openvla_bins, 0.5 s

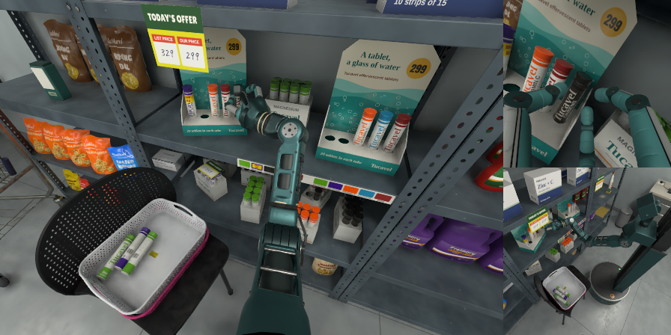R -19 -224 699, -23 -66 72, 97 -16 17, 36, tips 0 -40 152, 19 11 153, -16 9 152. Base. Head 9 43. Camera 851, 0 -74 -68

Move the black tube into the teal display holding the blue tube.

122 110 148 122 121 122 62 128 128 128 128 128 128 128 128 128 128 128 128 128 128
